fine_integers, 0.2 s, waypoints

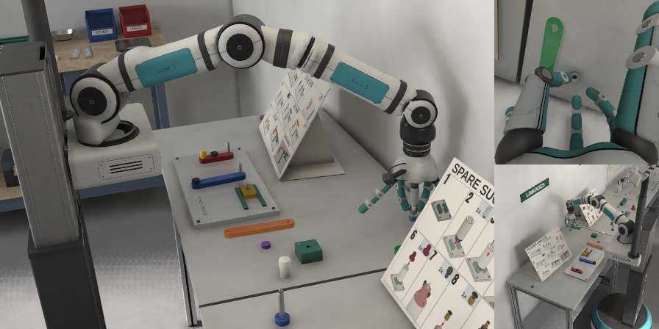R 714 -281 63, -1 1 -100, 49 87 1, 35, tips 0 -25 146, 113 -37 129, 15 21 147, -15 21 147, -113 -36 129. Base. Camera 48 -1421 803, 21 88 -42, 96 -27 -7
71370,-28137,6287,-7939,-30311,-146,3485,0,-2521,14630,11283,-3699,12910,1469,2053,14667,-1516,2090,14652,-11284,-3648,12907,0,0,0

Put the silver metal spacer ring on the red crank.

71890,-28527,5223,-8057,-30389,-115,3484,0,-2524,14625,11237,-3627,12983,1525,1995,14584,-1486,2046,14647,-11254,-3653,12940,0,5,-1
